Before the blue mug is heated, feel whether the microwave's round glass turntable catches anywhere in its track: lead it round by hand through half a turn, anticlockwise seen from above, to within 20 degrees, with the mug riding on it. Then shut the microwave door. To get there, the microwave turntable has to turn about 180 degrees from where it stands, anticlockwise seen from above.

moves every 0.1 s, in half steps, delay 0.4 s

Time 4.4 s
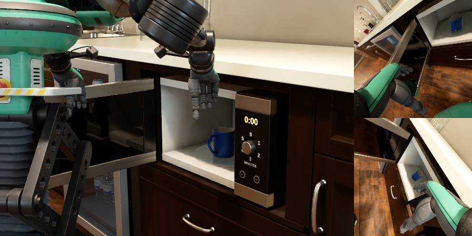C514 R512570559500600500514500599096t515488623i521606624m504606625r487607622l472604602e496507454 L425572581500600500487500401096t515512623i521394624m504394625r487393622l472396602e354559518

hold
R498502508500502500500e498516502 L494490510502504498500
R499508520502504500500e497540514 L485474525504512496500
R497514534502506500500e495564524 L474458543506522494500
R496516546502508498500e495576534 L466448555508528492500e460504557
R492518552502510498500e501570540 L464446559510530492500e439500584
R488520552502510498500 L466448557510532492500e433492586
R484520549502512498500 L472456553510532490500e444490560
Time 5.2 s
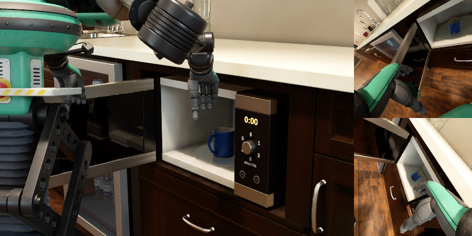C514 R512572562500600500516500599096t515488623i521606624m504606625r487607622l472604602e496511455 L423568584502600501481502402096t515512623i521394624m504394625r487393622l472396602e353560519

R480520547504512500500 L476464547510530490500e455490538
R474518543504510500500 L480470543510530490500e461488527
R465516539504510498500 L483476539510532490500
R459516533504510498500 L485482537510532490500
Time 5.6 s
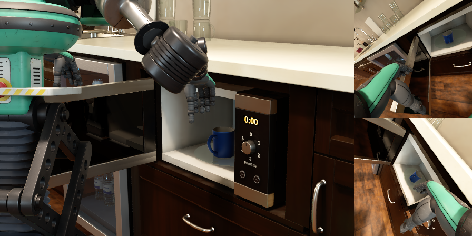C514 R510576573501600501523499597096t515488623i521606624m504606625r487607622l472604602e497525464 L416557597509599507459510409096t515512623i521394624m504394625r487393622l472396602e342559534

R455516532504510500500 L487488534508532492500
R455514530502510500500 L489490534508530490500
R455516528502512500500 L491492534510530490500
R455520526504512500500 L489496532510532490500
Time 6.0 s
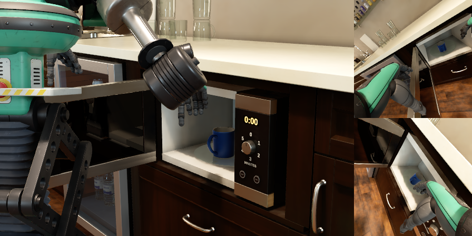C514 R504580583502600504530496595096t515488623i521606624m504606625r487607622l472604602e497534472 L413551606519598511440520422096t515512623i521394624m504394625r487393622l472396602e333557541

R457524526504510498500 L487500534510532490500
R461528527502510498500 L485506535508530490500
R465532527502510500500 L485510535508530490500
R467536527502510500500 L483518537510532490500
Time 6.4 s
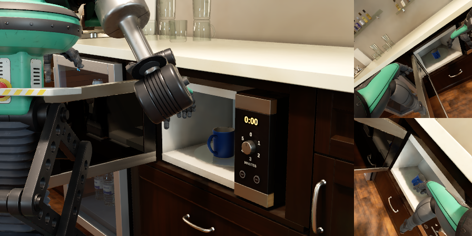C514 R494584589502600505538494592096t515488623i521606624m504606625r487607622l472604602e491543478 L411549614528595512426529440096t515512623i521394624m504394625r487393622l472396602e326554546

R471540527502510500500 L481524537510532490500
R473542527504510498500 L479530537510530490500
R475542527504510498500e477514525 L477534537510530490500
R477536523502508500500e489510522 L481532533508528492500
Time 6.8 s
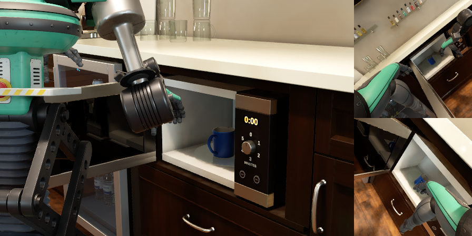C514 R486591595504600507545492589096t515488623i521606624m504606625r487607622l472604602e483550484 L408550622538592510416538461096t515512623i521394624m504394625r487393622l472396602e320550551

R483528517502506500500e489508518 L485524527506522494500
R490518508 L491516514504512498500
L496506504502504500500
hold
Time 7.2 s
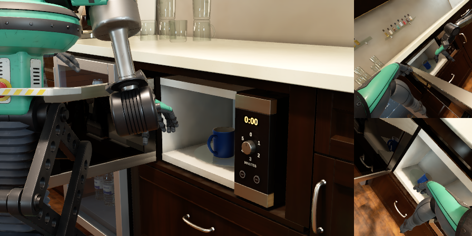C514 R480600602505600508552490585096t515488623i521606624m504606625r487607622l472604602e475555492 L403557631547588506413548485096t515512623i521394624m504394625r487393622l472396602e320548556

R500498500 L502498500500500500500
hold
L500500500
Rt507504501i500503499m500501500
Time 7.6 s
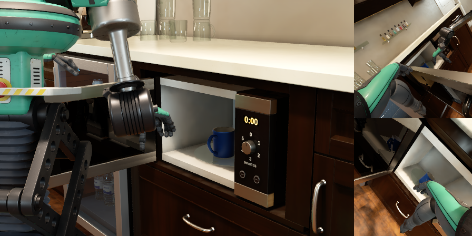C514 R479603603506599509553490584096t515488623i521606624m504606625r487607622l472604602e474555493 L402560632549587505413549491096t515512623i521394624m504394625r487393622l472396602e322547558

Rt537527501i501509496m500509499r500504499
Rt557557487i503525486m500522495r499513495l497504497
Rt548581466i505530479m500538483r496528485l494509493
Rt508585454i504527478m500534480r496530480l490516486
Rt485558465i503515485m501520484r497520485l491516485
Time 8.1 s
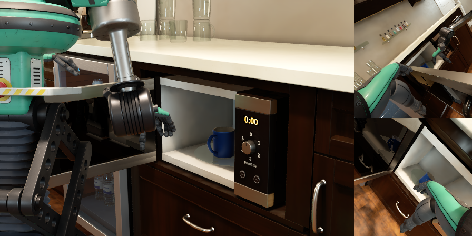C514 R479603603506599509553490584096t521491624i521608624m504607625r487607622l472604602e474555493 L402560632549587505413549491096t515512623i521394624m504394625r487393622l472396602e322547558

Rt480528484m501508492r498510491l494510489
Rt489509496r499504495
Rt492504499l499503497
R500506500e484508499 L500506500
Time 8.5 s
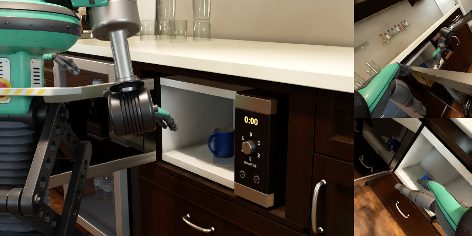C514 R479603603506599509553490584052t579573592i525635606m504645610r484634608l466612597e474555493 L402560632549587505413549491096t515512623i521394624m504394625r487393622l472396602e322547558

R500522498t497502499e464524497 L500522500498500500500e500524502
R500542496498502500500l500501498e454540498 L500542500e498542502
R500552498t501501499l500500499e452546500 L500552500e496550502
R500554500e452544500 L500554500e494550502
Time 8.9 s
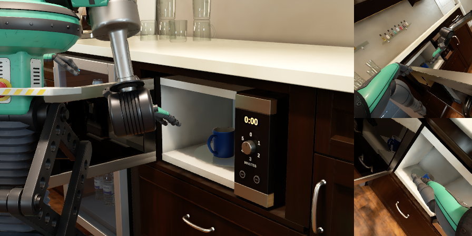C514 R479603603506599509553489584030t559602576i527640601m505653602r482644598l461621588e474555493 L402560632549587505413549491096t515512623i521394624m504394625r487393622l472396602e322547558

R500546500e458542501 L500544500e492548504
R500536500l500500501e462542501 L500536500e490546508
R500524502e462540503 L500522500e488544510
R500508502502500500500e464526503 L500506500502500500500e488528508
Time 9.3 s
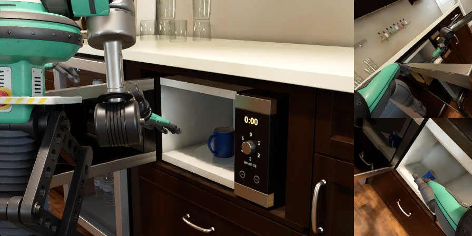C514 R478611602506600508554490584028t556604575i527640601m505653602r482645597l460623585e465563492 L402568632549587504413549491096t515512623i521394624m504394625r487393622l472396602e321555558

R500496502l500500499e478508501
Rl500499500e492498500
Rt499500500i500503496 L500500498
hold
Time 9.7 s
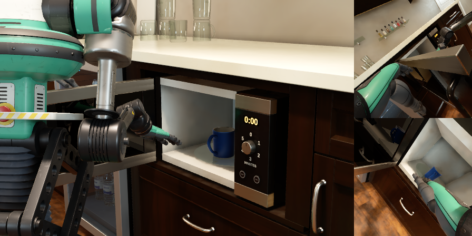C514 R478620603506600508554490584028t556604574i527640601m505653602r482645597l460623585e454573493 L402577632549587504413549491096t515512623i521394624m504394625r487393622l472396602e319566560

R500502504l500501500
R507506520500498500500e523508515
R515510539502496500500e551516532 L500500498
R524518561504496500500e580520551
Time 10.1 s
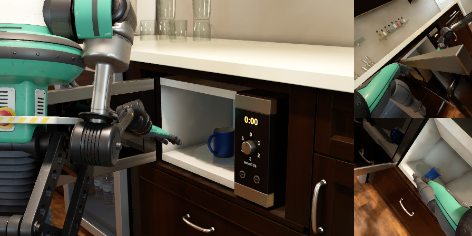C514 R478619603506599509554490584028t556604574i526640601m505653602r482645597l460622585e453573493 L402576632549587505413549491096t515512623i521394624m504394625r487393622l472396602e318566560

R529522577504496500500e598516567
R533520583504496500500e601508574
R535520583504496502500e571502576
R537520583504496502500e537502575
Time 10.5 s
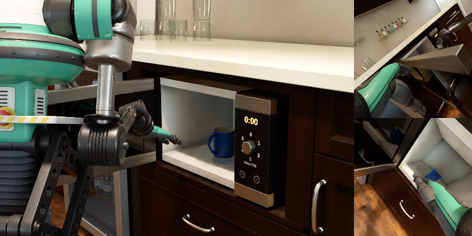C514 R480620607506599510552489585028t555604574i526640601m505653602r482645597l460623585e459574497 L402576632549587505413549491096t515512623i521394624m504394625r487393622l472396602e319566560

R537518583e521500575
R541518581504498500500
R545516580504500500500
R549514576504504500500
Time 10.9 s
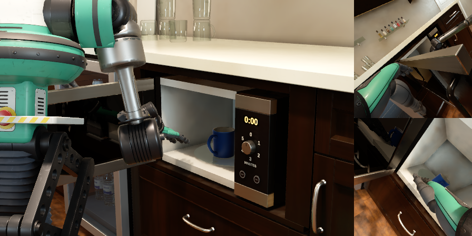C514 R487625624505599512550487586028t555604574i526640601m505653602r482645597l460623585e477577512 L402576632549587505413549491096t515512623i521394624m504394625r487393622l472396602e318566560

R551512574
R553516572502506500500
R552520568502506500500
R536528547502504500500
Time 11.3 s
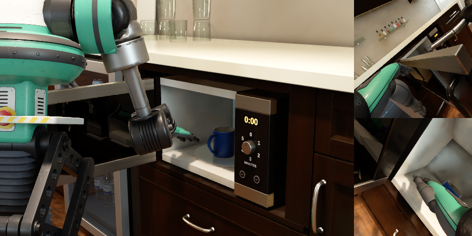C514 R496629642505599514549486586028t555604574i526640601m505653602r482645597l460623585e482576529 L402576632549587505413549491096t515512623i521394624m504394625r487393622l472396602e318566560

R519534523
R504532508
R498526502
R498520498
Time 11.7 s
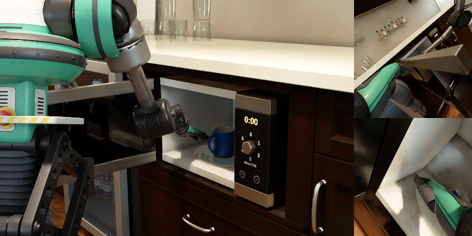C514 R508633658505599514552485584028t555604574i526640601m505653602r482645597l460623585e483571547 L402576632549587505413549491096t515512623i521394624m504394625r487393622l472396602e318566560

R500514498
Rm500498502r500499501
R498508498m500497503
Rm500497504r500499502
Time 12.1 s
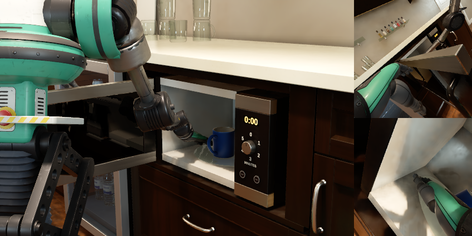C514 R511640661505599515553485583029t555604574i526640601m505655600r482645597l460623585e482569553 L402576632549587505413549491096t515512623i521394624m504394625r487393622l472396602e318566560

hold
hold
R496504492496502502500m500495505
R490504486496502504500
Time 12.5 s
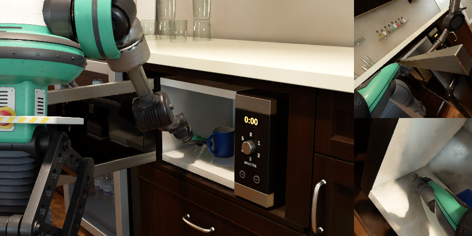C514 R511640661506599516553483583029t555604574i526640601m504656599r482645596l460623585e482569554 L402576632549587505413549491096t515512623i521394624m504394625r487393622l472396602e318566560

R483504475m499495506r500498502
R477506463
R472508449496502502500m498495506
R470508439m497494506r499498502
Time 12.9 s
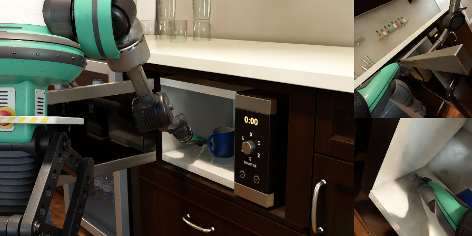C514 R510640660506599516553483583029t555604574i526640601m505655599r483646597l460623585e482570552 L402576632549587505413549491096t515512623i521394624m504394625r487393622l472396602e318566560

R476506433494502502500m497494506
R481506429494504502500m496495506
R489508428m495495506
R496508430496506502500
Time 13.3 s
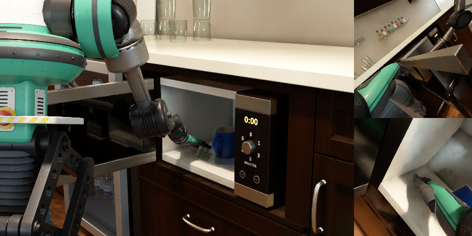C514 R505640652506599516554483583029t555604574i526641601m507655601r483645597l460623585e480574541 L402576632549587505413549491096t515512623i521394624m504394625r487393622l472396602e318566560

R504506432494508502500r501499502
R510506434494510502500m495495506
R518508437496512502500m495495506r501500501
R522508443496514504500m495496505r500501500
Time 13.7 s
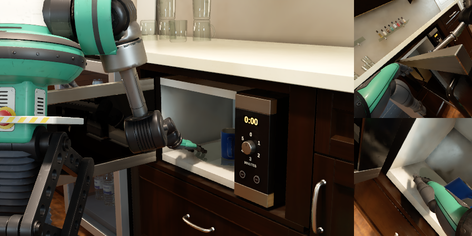C514 R501640638507599515554483582028t555604574i526641601m506654602r482644598l460623585e478577526 L402576632549587505413549491096t515512623i521394624m504394625r487393622l472396602e318566560

R530506449494514504500i500503496m495493507r500501499
R534506453494514502500i501503496m496491508r500500499
R540508457494516502500i501503495m497492507r500500499
R545508462494516504500i501503496m499496503r500501499
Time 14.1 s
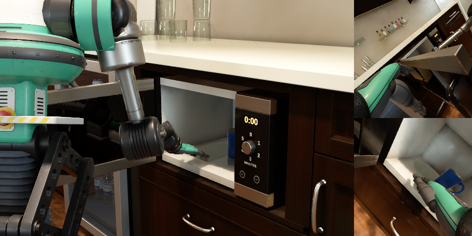C514 R503640627508599515559483579028t555604574i526641600m505653602r482644599l460623585e476577517 L402576632549587505413549491096t515512623i521394624m504394625r487393622l472396602e318566560

R549506470494514504500m500497503r500501499
R551506478494514502500i500502497m501496504
R554506486496514502500
R558506492496512502500m501496505
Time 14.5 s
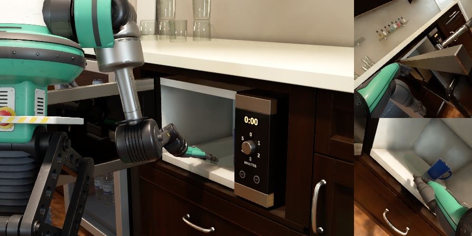C514 R510639617510599514566483573028t555604574i527641600m501652603r482644598l460623585e476577510 L402576632549587505413549491096t515512623i521394624m504394625r487393622l472396602e318566560

R558506500496512502500i500502496m501495505
R558506508496514502500i501503496m501496505
R559506516496514502500i501503495m502496505
R557506524496514502500i501503495
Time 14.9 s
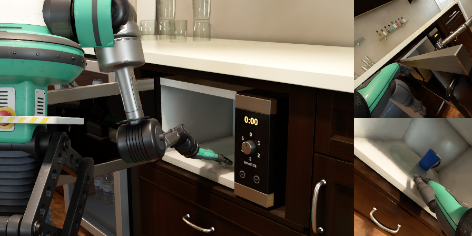C514 R521640612511599512573484566028t555604574i526641600m502653602r482645598l460623585e477576510 L402576632549587505413549491096t515512623i521394624m504394625r487393622l472396602e318566560

R553506532496514502500i501502495
R549506536496514502500i501502495m501496505
R543506538498514504500i500500498m501496505
R535506537498512504500i500499501m501494506
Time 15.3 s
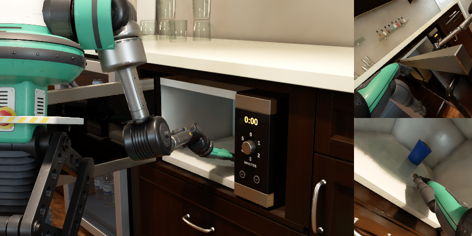C514 R533640614513599510579484559029t555604574i526642599m503654601r482645597l460623585e481576516 L402576632549587505413549491096t515512623i521394624m504394625r487393622l472396602e318566560

R525506531496508502500i500498504m500493507
R517506521496506502500
R508506512498504502500i500500501
hold
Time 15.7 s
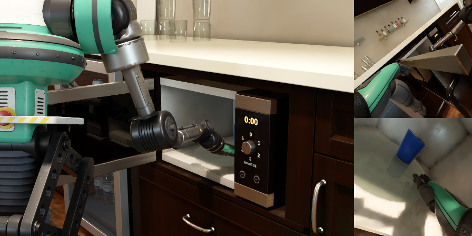C514 R545640623513599508585484550031t555604574i527644595m505655600r482645597l460623585e485575532 L402576632549587505413549491096t515512623i521394624m504394625r487393622l472396602e318566560

Ri500501499m499494506
Rm498494506
R498504498
R500492500m498493507
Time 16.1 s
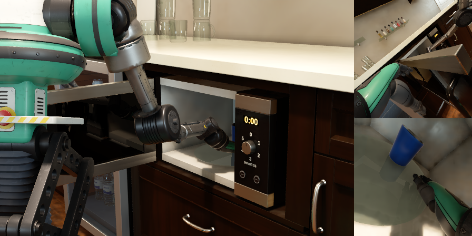C514 R548640627514599507587484547030t555604574i527643597m506654601r482645597l460623585e486573537 L402576632549587505413549491096t515512623i521394624m504394625r487393622l472396602e318566560

R500474500m499494507
R492464494
R480462487m500501499
R453470470498496502500m500505495
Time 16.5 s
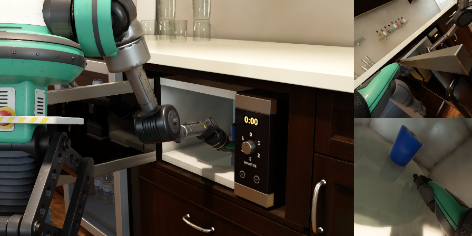C514 R548640627515599507587484547030t555604574i527644597m505653601r482645597l460623585e486573537 L402576632549587505413549491096t515512623i521394624m504394625r487393622l472396602e318566560

R428478451498494502500m501505495
R414488439500492502500e475512411
R412492435500492504500m500501498e489502404
R414496433498490504500m500501499e485496408
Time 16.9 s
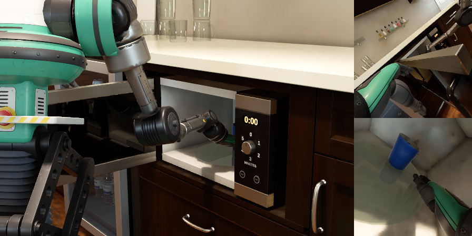C514 R546633626513599507587485547027t555604574i527644597m504648608r482645597l460623585e485574534 L402576632549587505413549491096t515512623i521394624m504394625r487393622l472396602e318566560

R416494433498490504500e477490413
R417492429498488502500e489482410
R419490427498486502500e501472408
R423490423498486504500e497466410 L506496490
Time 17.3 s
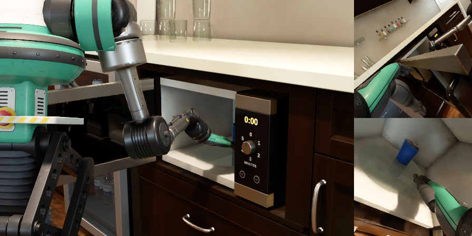C514 R529630614512599507585486551029t555604574i527644597m505653603r482645597l460623585e479577516 L402576632549587505413549491096t515512623i521394624m504394625r487393622l472396602e318566560

R427486421498486504500e489460412 L513494480500502500500
R437484414496484504500 L523498467500506500500
R451482408496482504500 L531498461500512500500
R472482401496484504500e491424406 L542498454500518500500
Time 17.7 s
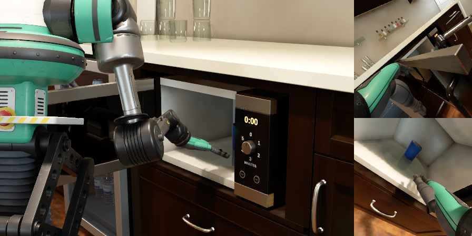C514 R512628599510599507580488559030t555604574i527644597m504654602r482645597l460623585e476573496 L402576632549587505413549491096t515512623i521394624m504394625r487393622l472396602e318566560

R496484398496486506500e501412412 L552498450500522500500
R520486399494488506500 L562498448500524500500
R539488403494488504500 L570500449500522500500
R549488406494490504500 L574498453500520500500i501499500
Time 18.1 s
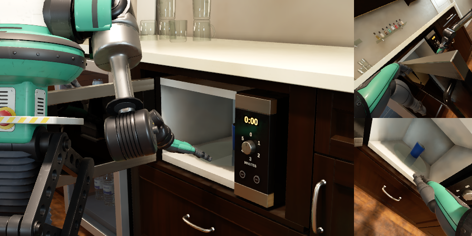C514 R498624581507600507573490567030t555604574i527644597m504654602r482645597l460623585e474562477 L407575626549587503413549495096t515512623i520395624m504394625r487393622l472396602e319567559

R555488410494492506500 L579498457500516500500
R557490416496494504500 L581498463500512500500
R557492420494494504500e485438477 L579500469500510500500i500499500
R550492430494494504500e445476480 L581498473500506500500
